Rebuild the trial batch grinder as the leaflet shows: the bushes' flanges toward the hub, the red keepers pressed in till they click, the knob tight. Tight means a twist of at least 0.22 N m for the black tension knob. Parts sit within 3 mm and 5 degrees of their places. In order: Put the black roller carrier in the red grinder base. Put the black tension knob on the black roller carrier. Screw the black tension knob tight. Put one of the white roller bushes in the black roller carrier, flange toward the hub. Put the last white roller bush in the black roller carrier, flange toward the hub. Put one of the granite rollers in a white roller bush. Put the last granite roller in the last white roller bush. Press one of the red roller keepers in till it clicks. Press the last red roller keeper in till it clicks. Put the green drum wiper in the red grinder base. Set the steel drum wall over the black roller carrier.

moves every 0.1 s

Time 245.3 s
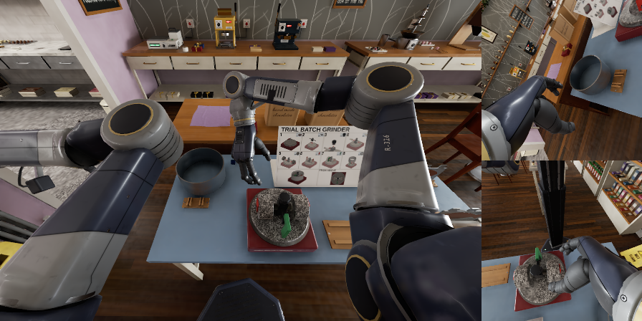C547 R516592330551586491453518414073t515505625i523594626m506593625r490540566l479539559e565535323 L405592334490595530433515428077t515496625i524397625m506411625r490460566l479461560e464541301

R484503529503508515500t500500499m500496500e500512504 L516507530508514503500m500505500
R483503528504508516500i500496500e500512504 L516507531508514502500t500496500m500505500
R483503528504508516500t500504500i500494500m500495500e500512503 L516507531508514501500t500496500m500505500
R484504528505508515500i500494500e499512504 L515507531508514501500t500496500m500505500
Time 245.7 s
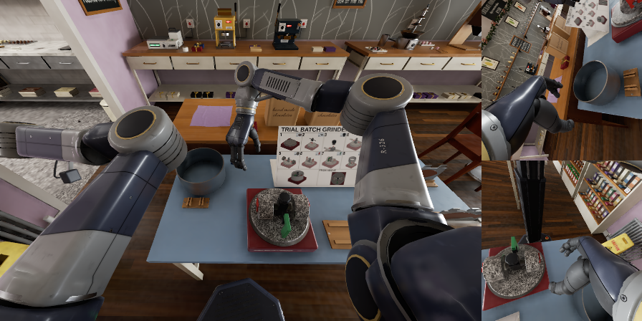C547 R508594344527596490439509421069t515505624i523590625m506588625r490540567l479539560e566540324 L412595348495590542418520446069t515491624i524396625m506417625r490460566l479461560e464544302

R483504528506508514500t500511500m500496499r500500498l500500499e498513504 L515507532508514501500t500496500m500505500
R483504528506508514500t500503500i500497500m500498500r500500499e498512503 L515507532509514500500t500496500m500505500
R483504528506508515500t500504500i500497500m500497500e498512503 L515507531509514500500t500491500m500505500
R483503528507508515500t501512499i500491500m500492499r500500498l500500498e499511502 L515508530508514500500t500499500i499501500m500501500
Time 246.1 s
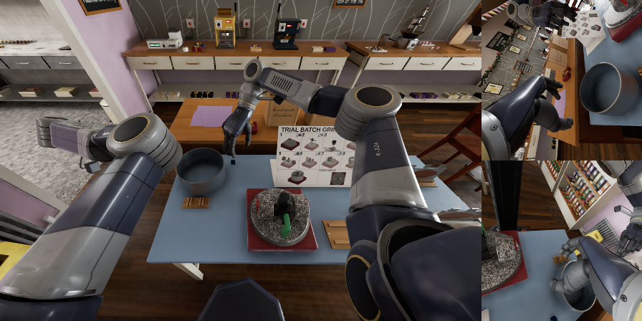C547 R499596357505600496429500430058t515511624i523585625m506584625r490540565l479539559e566545325 L419599364504585553408525468060t515485625i524396625m506424625r490460566l479461560e459548303

R483504527508508514500t500503500i500495500m500495500r500500501l500500501 L512510525508513500500t500492499i499506502m500505499r500500499l500500498
R482504527508508513500t500507500i500496500m500496500r500500501l501500500 L507515515508513499500t500498500i500505500m500505500r500499500l500500499
R482504527508509514500t499498501i500498500m500499501l500500501 L503516506507511499500t500493500i500511500r500500501
R482504527509509514500t500504500i500497500m500498500 L500513501505508499500t500499500m500503500r500500501
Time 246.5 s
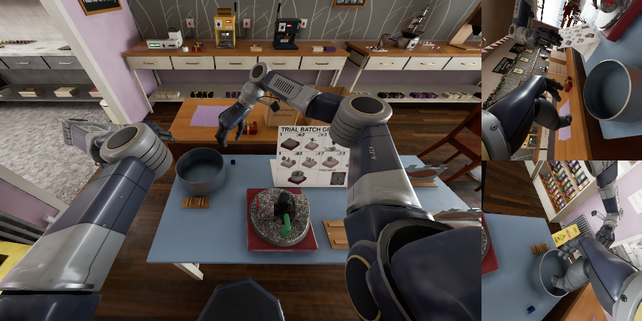C547 R490598370484598508421492439045t515519624i523578625m506578625r490540566l479539559e566551326 L423605372516578560404528489048t515480624i523405626m506429625r490460566l478461559e452555304

R483505528509508514500t499500500m500498500 L500508499503505500500t500498500i500509499
R483505527508508514500t500506499i500497500m500497500 L500503498t500498500i500510500
R484506525508508514500t501514497i500493499m500493498r500500498l501501498 Li500511500
R486508520509508513500t500501500i500496500m500496500r499500500l501500500 Lt500498500i500512500
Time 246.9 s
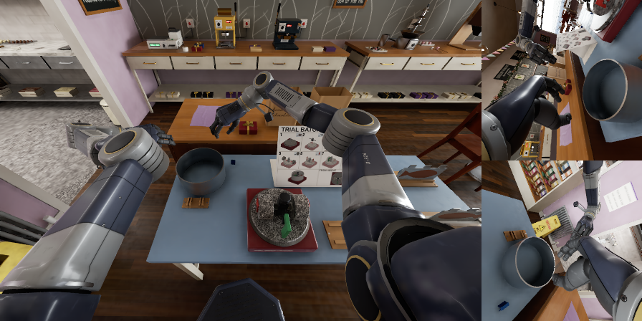C547 R482600383465591522417481448034t515525623i523574625m506574625r490540565l479539559e565559327 L423607372519577561404528494038t515477624i523418626m506430625r490460566l478461559e450557305

R491511513509508512500t500505500i500496500m500496500r500500499 Li500512500
R496514505510508512500t499495501i500500501m500500501r500500501 Lt500494499i500502500m500504500r500500499
R500513499509507510500t500501500i500499500m500499500 Lt501484496i500503499m500508498r500500497l501499498
R501509497506505507500t501508498i500495499m500496499r500501498l500501498 Lt500499500i500503500m501500500r499500500l501500501
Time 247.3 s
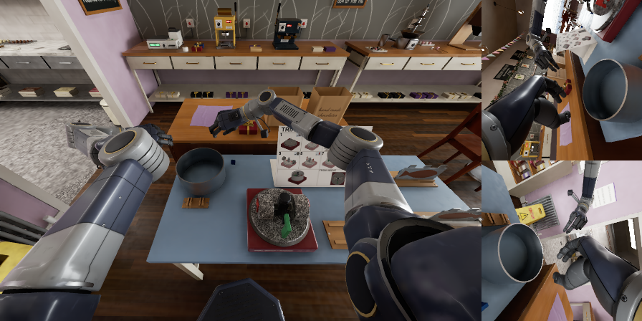C547 R479606388454580539415473455031t515525624i523571625m506571625r490540566l479539559e573569324 L423607372519577561404528494024t516470623i523427625m506435624r490460565l479461559e450557305

R500505497504503504500t500499500i500499500m500500501r500500501l500500501 Lt499506501m500496501r500500501l500500501
Rt500503500i500497500m500498500r500500499l500500499 Lt499509502
Rt499494502i500501501m500500501r500500501l500500501
Rt500496501i500501500
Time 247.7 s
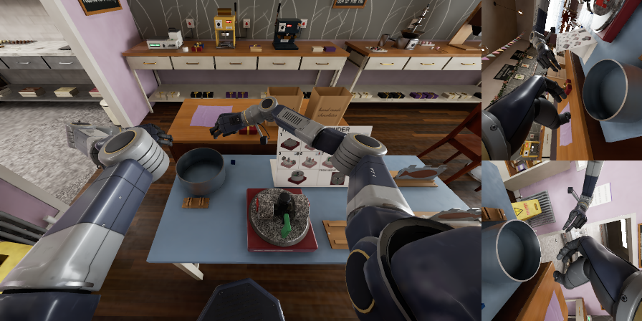C547 R479607388453577543415472456026t515528624i523568625m506569625r490540565l479539559e576572323 L423607372519577561404528494030t515475624i523430626m506431625r490460566l478461559e450557305

Rr500500501
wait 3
R500499498
hold
hold
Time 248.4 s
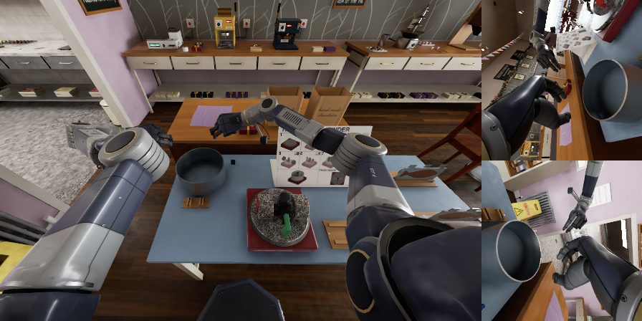C547 R479607388453577543415472456030t515524624i523569625m506569626r490540566l479539559e576572323 L423607372519577561404528494030t515475624i523430626m506431625r490460566l478461559e450557305

R500505499 L500505499
R500513499 L500513499
R500524498 L499525499e493512500
R500533498 L499534499
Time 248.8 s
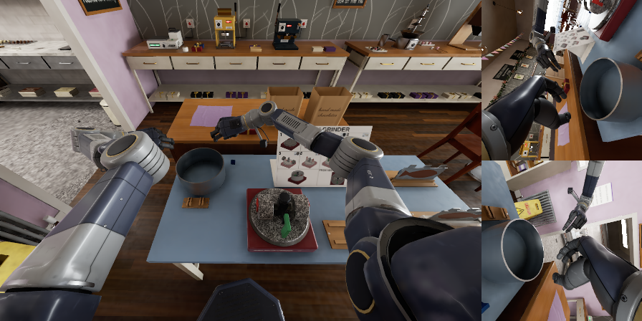C547 R479613388453577542415472456030t515524624i523569625m506569626r490540566l479539559e575576322 L423613373519577561404528494030t515475624i523430626m506431625r490460566l478461559e449560305

R500539499e491520497 L500538498
R500540499e489520497 L500540498
R500539499e487521497 L500539499
R500536498e487519497 L500536498500499499500
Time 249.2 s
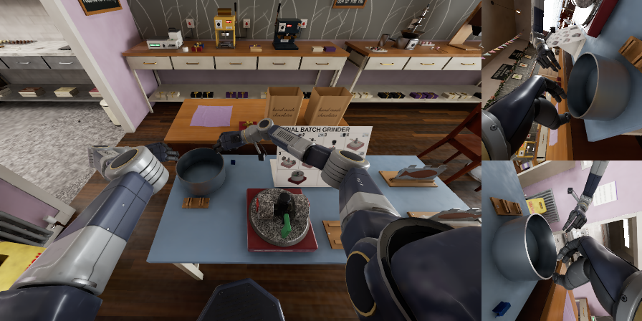C547 R479631388453577542415472456030t515524624i523569625m506569626r490540566l479539559e571585321 L423631372519577561404528494030t515475624i523430626m506431625r490460566l478461559e445570304

R500526498 L500527498
R500516498 L500517498500500500500
R501508499 L500507499
hold
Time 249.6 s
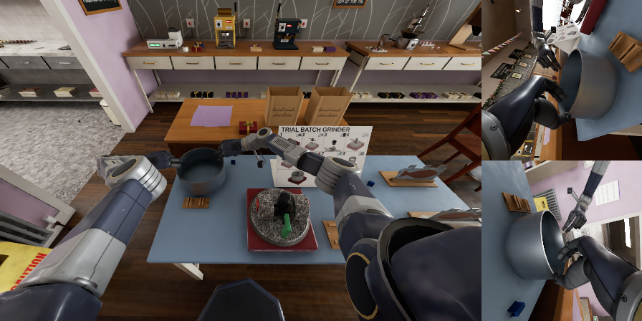C547 R479640388453577543415472456030t515524624i523569625m506569626r490540566l479539559e569590319 L423640372519577561404529494030t515475624i523430626m506431625r490460566l478461559e443575303

R500499498
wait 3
R500499499
R500498500
hold
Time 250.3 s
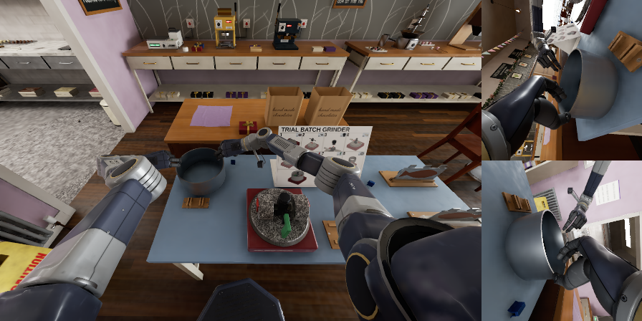C547 R479640388453577543415472456030t515524624i523569625m506569626r490540566l479539559e569590320 L423640372519577561404529494030t515475624i523430626m506431625r490460566l478461559e443575303

hold
hold
R500505498501500500500 L501505498
R501511498 L501511497
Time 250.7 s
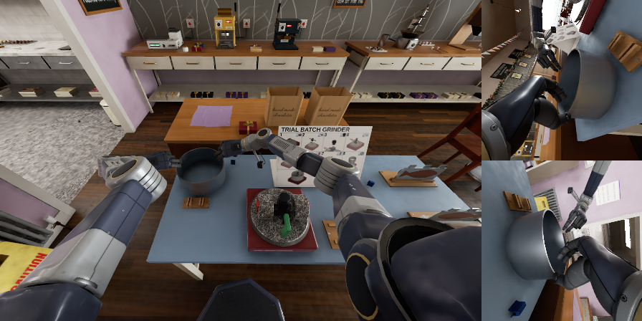C547 R479641388453577543415472456030t515524624i523569625m506569626r490540566l479539559e568590320 L423641372519577561404528494030t515475624i523430626m506431625r490460566l478461559e443576303

R501515499 L500515498
R500516499 L500517498500500501500
R500515498 L500515498
R500511498 L500511498
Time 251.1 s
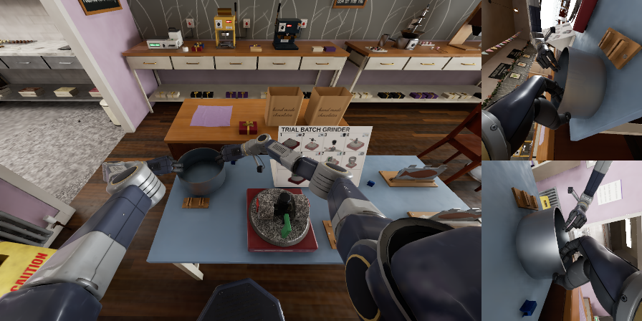C547 R479648388453577543415472456030t515524624i523569625m506569626r490540566l479539559e566594318 L423648372518577561404528494030t515475624i523430626m506431625r490460566l478461559e441580301

R501505498 L500505499
R501501498
hold
Rt500505500i500496500m500495500 Lt500495500i500505500m500504500
R500499499 Lt500494500i500506500m500505500
